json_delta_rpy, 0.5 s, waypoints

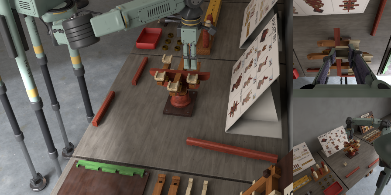R 725 100 215, 0 -1 -100, 27 -96 0, 33. Base. Camera 1242 -910 939, -46 64 -61, 84 53 -8

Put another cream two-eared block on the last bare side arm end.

{"arm": {"position": {"x": -13.3, "y": 71.1, "z": -16.7}, "rotation": {"roll": 0.3, "pitch": 0.4, "yaw": 1.2}, "grip": 0.00}}
